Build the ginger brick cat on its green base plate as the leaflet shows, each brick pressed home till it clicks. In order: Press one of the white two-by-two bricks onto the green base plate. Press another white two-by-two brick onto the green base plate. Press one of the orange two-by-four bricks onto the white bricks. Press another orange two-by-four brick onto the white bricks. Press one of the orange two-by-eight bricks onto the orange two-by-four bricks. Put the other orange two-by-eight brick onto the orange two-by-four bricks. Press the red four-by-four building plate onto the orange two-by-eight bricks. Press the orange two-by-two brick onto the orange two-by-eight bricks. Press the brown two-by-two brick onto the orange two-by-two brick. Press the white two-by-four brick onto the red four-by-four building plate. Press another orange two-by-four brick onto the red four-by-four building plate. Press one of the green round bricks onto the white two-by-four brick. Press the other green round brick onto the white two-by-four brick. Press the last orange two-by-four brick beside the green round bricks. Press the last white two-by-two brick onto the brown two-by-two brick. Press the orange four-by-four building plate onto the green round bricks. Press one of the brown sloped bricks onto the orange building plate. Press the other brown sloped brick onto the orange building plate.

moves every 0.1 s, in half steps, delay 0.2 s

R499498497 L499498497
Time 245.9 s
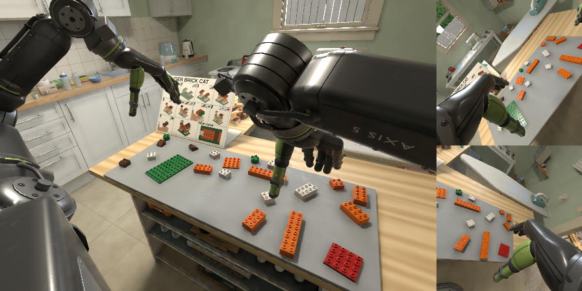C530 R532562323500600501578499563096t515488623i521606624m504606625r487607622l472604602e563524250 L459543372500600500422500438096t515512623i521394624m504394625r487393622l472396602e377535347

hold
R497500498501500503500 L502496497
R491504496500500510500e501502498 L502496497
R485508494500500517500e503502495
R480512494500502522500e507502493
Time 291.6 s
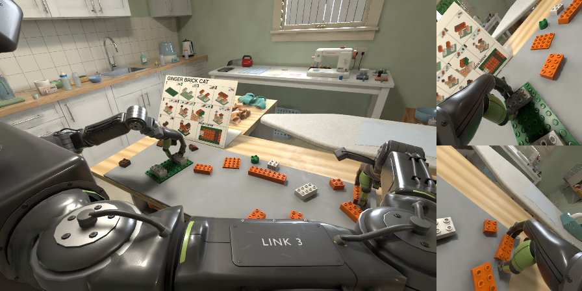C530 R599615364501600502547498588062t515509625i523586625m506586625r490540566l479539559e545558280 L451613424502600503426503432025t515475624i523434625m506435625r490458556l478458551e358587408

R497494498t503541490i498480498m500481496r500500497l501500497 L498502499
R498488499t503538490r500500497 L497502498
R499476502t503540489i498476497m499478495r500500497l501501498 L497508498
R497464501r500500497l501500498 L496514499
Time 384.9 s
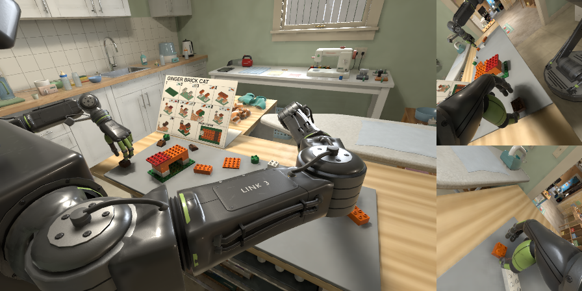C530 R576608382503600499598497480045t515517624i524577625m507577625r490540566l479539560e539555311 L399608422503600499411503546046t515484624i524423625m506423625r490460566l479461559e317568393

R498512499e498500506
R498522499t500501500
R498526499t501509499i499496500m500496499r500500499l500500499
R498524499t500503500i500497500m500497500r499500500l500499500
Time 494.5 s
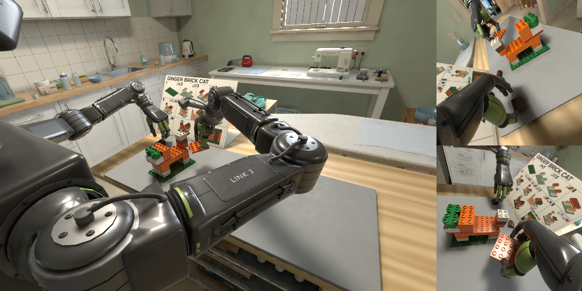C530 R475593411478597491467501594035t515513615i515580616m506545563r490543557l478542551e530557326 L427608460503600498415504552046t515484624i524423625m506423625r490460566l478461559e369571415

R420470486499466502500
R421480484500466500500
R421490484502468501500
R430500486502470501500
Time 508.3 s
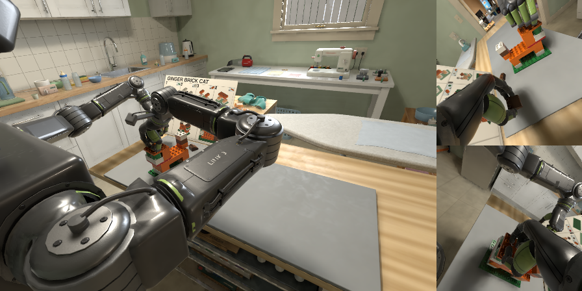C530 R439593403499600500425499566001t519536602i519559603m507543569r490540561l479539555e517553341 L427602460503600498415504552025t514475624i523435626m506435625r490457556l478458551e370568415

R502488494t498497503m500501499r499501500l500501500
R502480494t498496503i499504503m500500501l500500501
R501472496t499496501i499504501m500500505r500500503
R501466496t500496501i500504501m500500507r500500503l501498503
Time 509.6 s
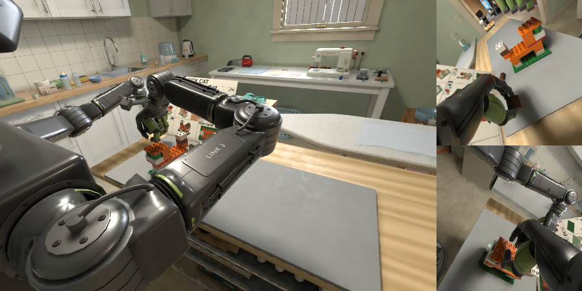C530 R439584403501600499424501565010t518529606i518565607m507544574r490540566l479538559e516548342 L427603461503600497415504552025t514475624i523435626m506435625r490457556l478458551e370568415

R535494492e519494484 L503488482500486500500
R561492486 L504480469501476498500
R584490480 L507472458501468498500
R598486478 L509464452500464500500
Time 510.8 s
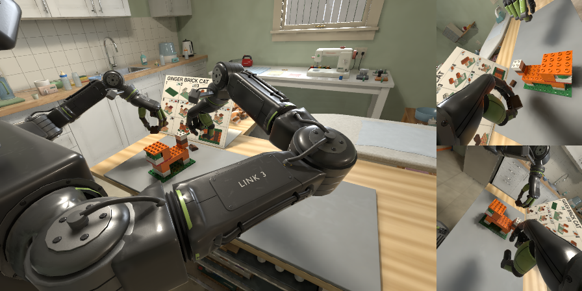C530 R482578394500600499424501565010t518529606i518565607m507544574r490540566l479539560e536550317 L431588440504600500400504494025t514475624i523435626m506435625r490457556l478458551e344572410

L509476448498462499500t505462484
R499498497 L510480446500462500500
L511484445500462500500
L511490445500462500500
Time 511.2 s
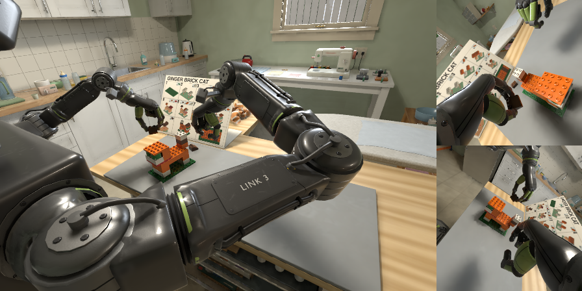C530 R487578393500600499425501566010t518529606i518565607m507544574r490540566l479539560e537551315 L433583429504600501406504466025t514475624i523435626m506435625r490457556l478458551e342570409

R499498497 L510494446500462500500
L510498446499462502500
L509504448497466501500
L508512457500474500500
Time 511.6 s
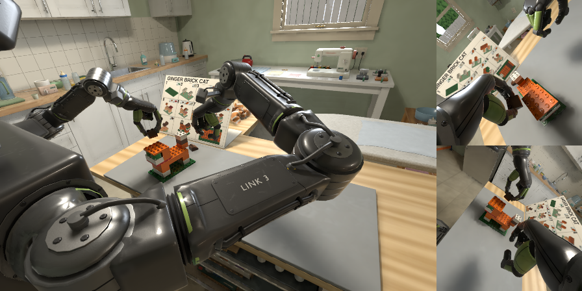C530 R487578393500600499425501566010t518529606i518565607m507544574r490540566l479539560e537551315 L435581416503600502422504437025t514475624i523435626m506435625r490457556l478458551e346569411

L504518469500484500500
L501518484
L499512494
L499506497
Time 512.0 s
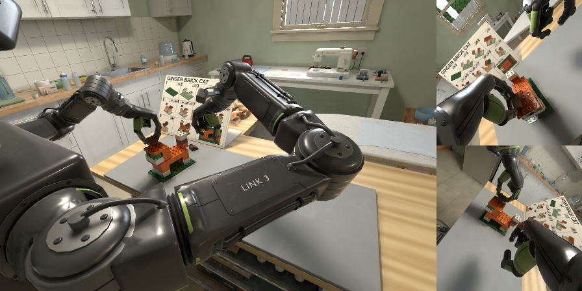C530 R487578393500600499425501566010t518529606i518565607m507544574r490540566l479539560e537551315 L437585408503600502434504425025t514475624i523435626m506435625r490457556l478458551e354570413

L499502497
hold
hold
hold
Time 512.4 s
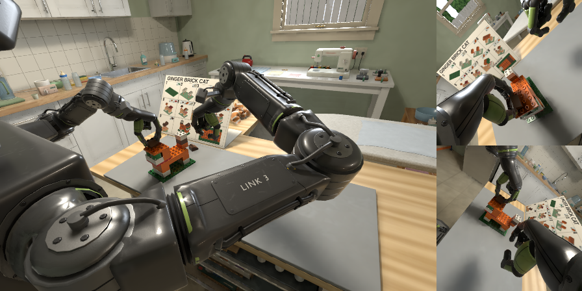C530 R487578393500600499425501566010t518529606i518565607m507544574r490540566l479539560e537551315 L437586408503600502434504425025t514475624i523435626m506435625r490457556l478458551e354571413

hold
R498498499
hold
R498498499
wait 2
L502500501500496500500
L504500505500492500500
L499502504
L496502499
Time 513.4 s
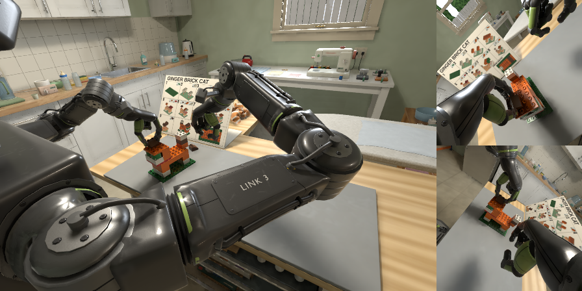C530 R487578393500600499425501566010t518529606i518565607m507544574r490540566l479539560e537551315 L437586408503600502436504424025t514475624i523436626m506435625r490457556l478458551e354571413

hold
L498500496
L501500496
L502500497
L503500499
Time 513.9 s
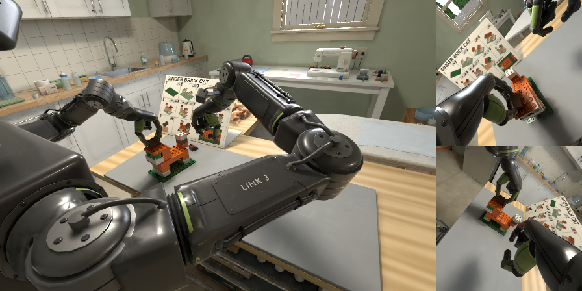C530 R487578393500600499425501566010t518529606i518565607m507544574r490540566l479539560e537551315 L437586408503600502437504423025t514475624i523435626m506435625r490457556l478458551e354571413

L502500501
L500500500
L498502496
L499508497
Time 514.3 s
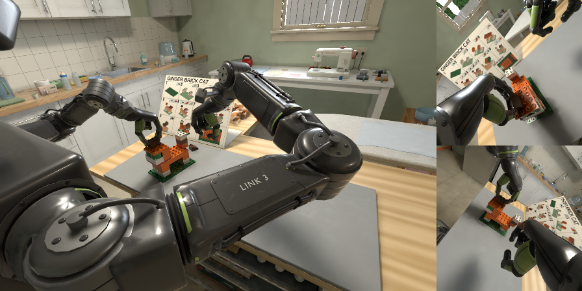C530 R486578393500600499425501566010t518529606i518565607m507544574r490540566l479539560e537551315 L437586408503600502437503423025t514476624i523436626m505435625r490457556l478458551e355571413

L499514497
L499518497498500503500
L499518497
L499518497502500501500
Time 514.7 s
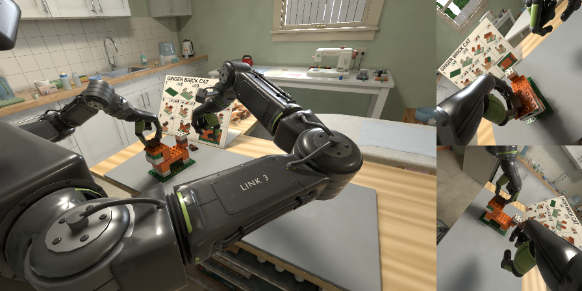C530 R487578393500600499425501566010t518529606i518565607m507544574r490540566l479539560e537551315 L437587408503600502437504423025t513475624i523436626m505435625r490457556l478458551e354571413

L499520497505500496500
hold
L498520499498502503500
hold
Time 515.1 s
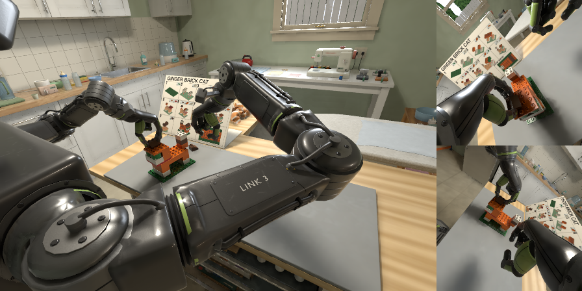C530 R487578393500600499425501566010t518529606i518565607m507544574r490540566l479539560e537551315 L437587408503600503437504422025t513476624i523436626m505435625r490457556l478458551e354572412

L499520497
hold
L499520497500500500500
hold
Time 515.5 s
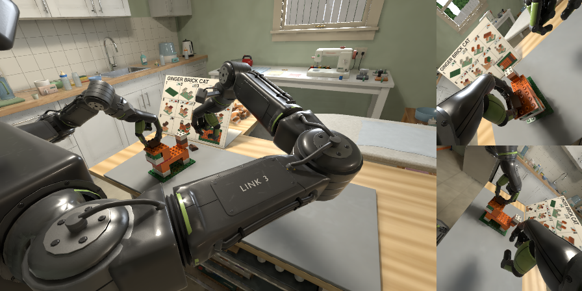C530 R487578393500600499425501566010t518529606i518565607m507544574r490540566l479539560e537551315 L437587408503600502437504423025t513475624i523436626m505435625r490457556l478458551e354572413

Rt500497504i499504506m499500504
Rt500486514i500516516m498504523
Rt501475518i502531517m498527544
Rt500467513i504531510m500552545
Rt498472504i504520502m501553528
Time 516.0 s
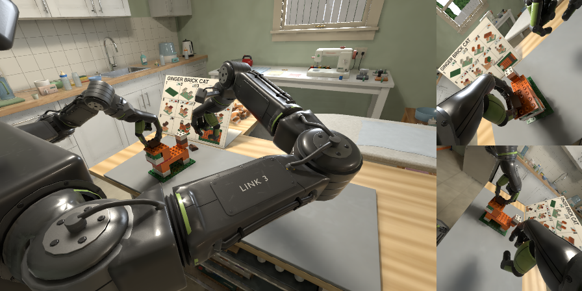C530 R487578393500600499425501566017t518525612i517571615m505543580r490540566l479539560e537551315 L437587408503600502437504422025t513475624i523436626m505435625r490457556l478458551e354572412

Rt497483498i504508499m501538508
Ri503504499m501518500
hold
hold
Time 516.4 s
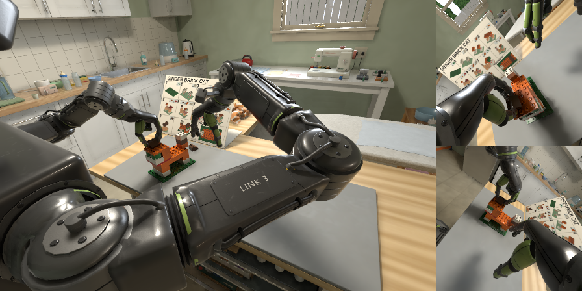C530 R487578393500600499425501566095t516491624i522603625m506598626r490540566l479539560e537551315 L437587408503600502437504422025t513475624i523436626m505435625r490457556l478458551e354572412

hold
hold
hold
R495500514t500517502i500489501m500489500 L499512497t503478494i499512497m500511496
R488500531500504500500t500518502i500488501m500487500 L499504497t500498500i500501500m500501500
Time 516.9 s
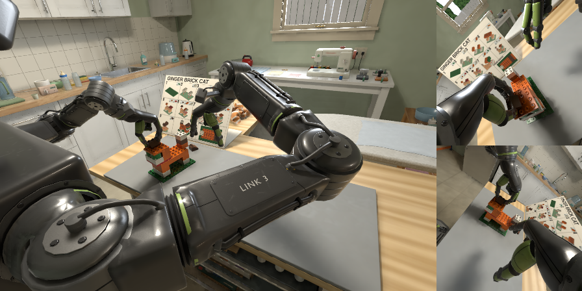C530 R487578393500600499425501566096t515488623i524605624m506606625r490540566l479539560e537551315 L437587408503600502437504422025t513475624i523436626m505435625r490457556l478458551e354572412

R479500556500508500500t500516501i500488500m500488500 L499502497t500502500i500498500m500498500
R469500576502510501500t500512500i500490500m500488500 L499500497t500503500i500496500m500496500
R464510584503510499500t500512500i500489500m500488500 L497496498t501507500i500490500m500491500r500501502l500501501
R464520587503512499500t500508500i500488500m500488500 L497490498t502509500i500489499m500489500r500502503
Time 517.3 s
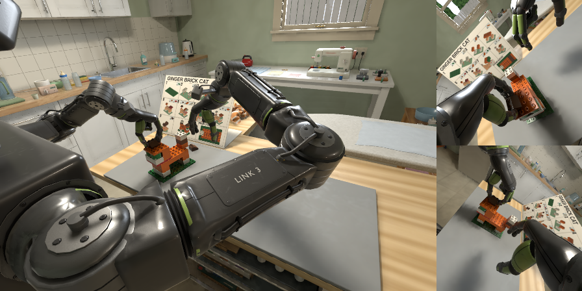C530 R483578403500600499428501569072t516506625i523592625m506593625r490540566l479539560e534550321 L437587408503600502437503423029t513478624i523434626m505433625r490457556l478458551e355571413

R465530585502514501500t500505500i500490500m500495500e444502563 L497474498t502506500i500492499m501493500r500503505l501502505e502480504
R466538584502512501500t500502500i500495500m500495500 L493458500t501501500i500497500r500501506l500501504e493460507
R469544581504512501500t500503500i500499500m500498500 L466454511t500498500r500501505l500501503e458452498
R468552578503514499500t501515498i500494499m500491499r500500498l500500498 L438458520499498502500r500500504l500500502e427462486
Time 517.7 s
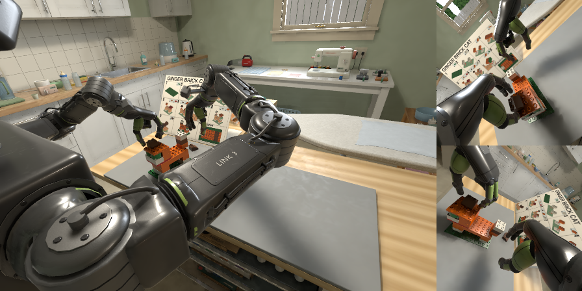C530 R477583420499600499433500575050t515515625i523579626m506581625r490540566l479539560e522550336 L437585408503600502437503423047t515485624i523424625m506423625r490459559l478460553e355570413

R469558573503514499500t500505499i500496499m500497499r500500499l500500499 L420470528
R471562567504512501500t499497500i501500500m500499500r499500500l501500500 L416482530496500502500r500500502l501500502
R480564550504510501500t499492501i500503501r500500501 L424488525
R490562532503508499500m500502501l500500501 L440488520499500502500l500500502
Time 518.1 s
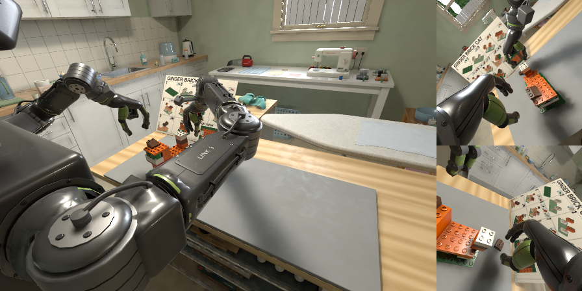C530 R470594438498600500441499580034t516525624i523574625m506574625r490540565l478539559e508554348 L425577413502600502437503422045t515483624i523423626m506423625r490460565l478460557e341561410

R498546513503506499500i500501500 L463492511
R501526503 L478494507
R503512499 L489496502
hold
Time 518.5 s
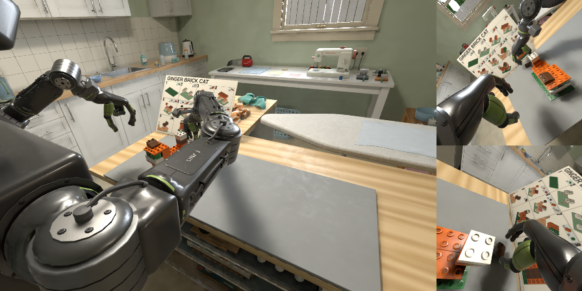C530 R466608446498600501446498584045t515517625i524577626m506577625r490540566l478539560e498561353 L411575418501600500437501422045t515483624i523423626m506423625r490460566l478460559e326559402

hold
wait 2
R501498496
R502498494
hold
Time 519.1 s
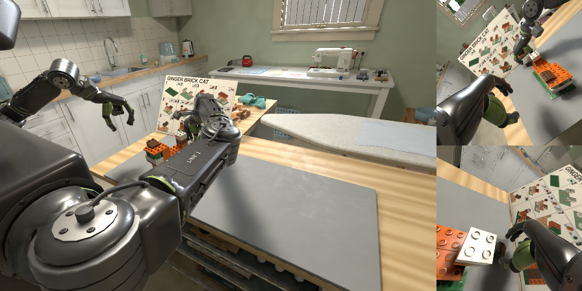C530 R466609447498600502446498584045t515517625i524577625m506577625r490540566l478539560e497562353 L409575418501600500437501422045t515483624i523423626m506423625r490460566l478460559e324559401

hold
hold
R498508496
R495520494t500501500
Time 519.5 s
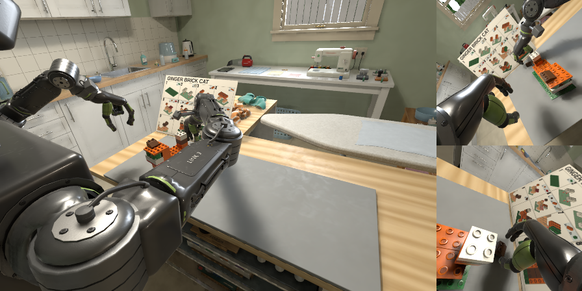C530 R467609446498600502446498584045t515517625i524577625m506577625r490540566l478539560e498562353 L410575418501600500437501422045t515483624i523423626m506423625r490460566l478460559e324559401

R496524495t501509499i499496500m500496499r500500499l501500499
R499520497t500503500i500497500m500497500r499500500l501500500
R499514497t501511498i499495499m500495499r500500499l500500499
R501506496t500503500i500496500m500496500r500500501l500500501
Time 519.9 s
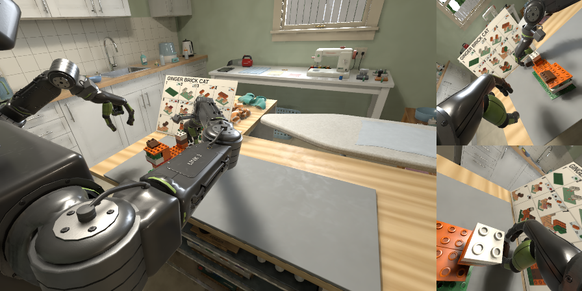C530 R466613446498600502446498584043t515519624i524576625m506576625r490540566l479539560e498564353 L409575418501600500437501422045t515483624i523423626m506423625r490460566l478460559e324559401

R501502496i500496500m500496500
R502500497t499501501i501497501m500496501
Ri500496500m500496500
Rt499499500i500495500m500501500
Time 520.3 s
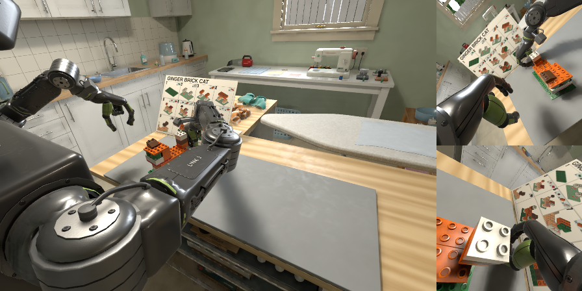C530 R466615446498600502446497584031t516526624i523572625m506572625r490540566l479539560e497565353 L409575419501600500437501422045t515483624i523423626m506423625r490460566l478460559e324559401

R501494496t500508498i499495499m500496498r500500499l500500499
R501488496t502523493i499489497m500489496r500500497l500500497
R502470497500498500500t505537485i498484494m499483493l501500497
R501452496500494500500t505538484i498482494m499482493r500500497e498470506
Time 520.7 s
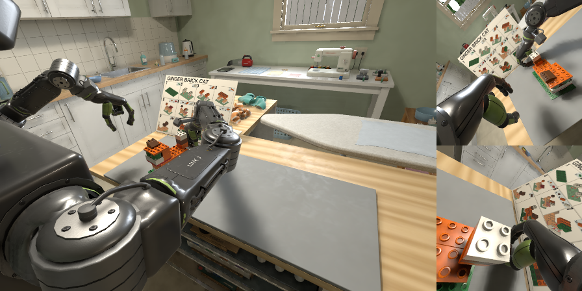C530 R466615446498600502446498584030t515524625i524568626m506570625r490540566l479539560e497565353 L409575418501600500437501422045t515483624i523423626m506423625r490460566l478460559e324559401

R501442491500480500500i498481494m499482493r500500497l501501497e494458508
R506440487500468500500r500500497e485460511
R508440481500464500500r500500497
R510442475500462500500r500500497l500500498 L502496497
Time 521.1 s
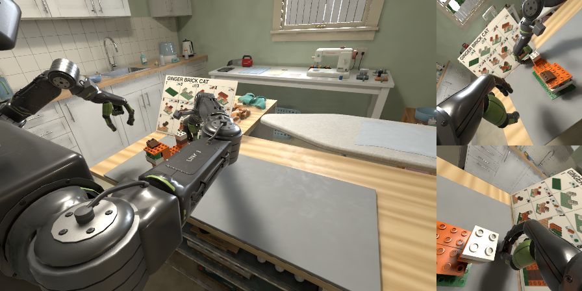C530 R466607445499600501440498580025t515528624i524568625m506568625r490540563l479540557e498559353 L410575418501600500437501422045t515483624i523423626m506423625r490460566l478460559e325559401

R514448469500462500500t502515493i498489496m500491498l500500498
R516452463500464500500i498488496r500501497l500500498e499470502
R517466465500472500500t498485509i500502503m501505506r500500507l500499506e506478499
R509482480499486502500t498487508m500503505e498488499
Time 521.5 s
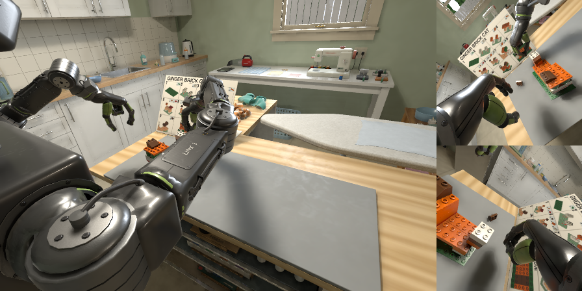C530 R468594441498600501420498560000t517552616i523557623m506553620r490540559l479540554e496553354 L410574418501600500437501422045t515483624i523423626m506423625r490460566l478460559e325559401

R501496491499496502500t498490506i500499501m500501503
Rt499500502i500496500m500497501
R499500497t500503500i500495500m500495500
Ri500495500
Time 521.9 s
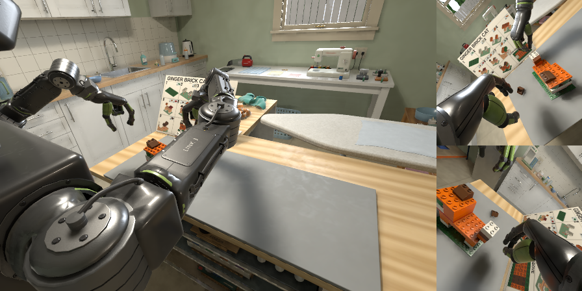C530 R471590437498600501413498548002t515540624i523558625m506555625r490540566l479539559e497550354 L410574418501600500437501422045t515483624i523423626m506423625r490460566l478460559e325559401

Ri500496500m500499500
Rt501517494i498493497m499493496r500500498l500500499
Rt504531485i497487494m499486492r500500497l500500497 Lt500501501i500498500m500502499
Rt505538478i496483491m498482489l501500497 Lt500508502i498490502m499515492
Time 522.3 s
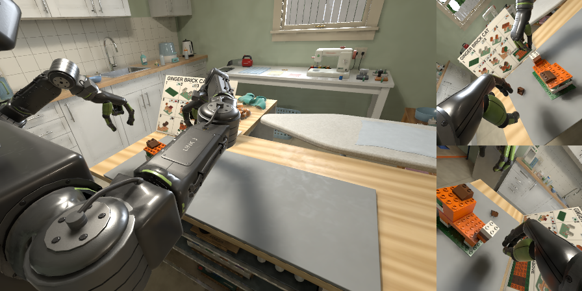C530 R470590437498600501413498548000t515542625i524553626m506552626r490540566l479539560e497550354 L410574418501600500437501422045t515483624i523423626m506423625r490460566l478460559e325559401

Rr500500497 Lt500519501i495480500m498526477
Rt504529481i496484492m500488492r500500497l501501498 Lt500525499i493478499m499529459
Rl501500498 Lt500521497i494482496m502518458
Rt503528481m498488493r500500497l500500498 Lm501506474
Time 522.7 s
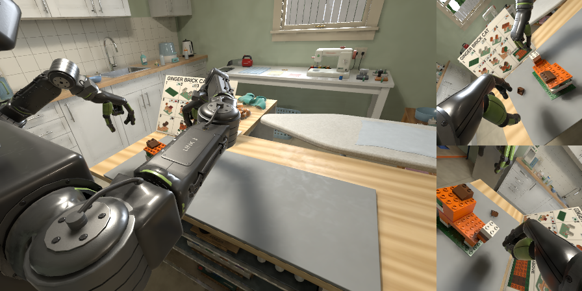C530 R470590437498600501413498549000t516550622i522554626m505546623r490540563l479539557e497550354 L410574418501600500437501422051t515491626i521413627m505438616r490460566l478460559e325559401

Rt503527481m498489493r500500497l500500498 Lm500501490
Rt503527480i503480491l500500498 Lm500500497
Rt502526480i502481491m497490493r499501498l500501498 Li500499500
Rt501521485i500486494m497492495r499501497l500501498
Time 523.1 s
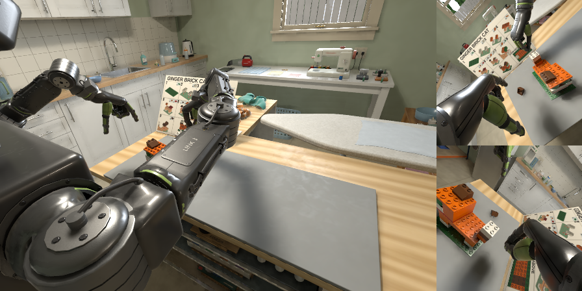C530 R470590437498600501413498549000t517550622i518557626m506546623r491540559l479540554e497550354 L410574418501600500437501422071t515512623i515395624m506456576r490460566l478460559e325559401

Rt498512491i496495498m496497499l500501498
Rt497505496i499497500m496501502r500501497l500501498
R502496494t496500498i500500501m497504503 Lt500492502i499508502
R509494487t498490502i501506502m499509504r500500501l500500501 L501500498500504500500t500483502i499518502
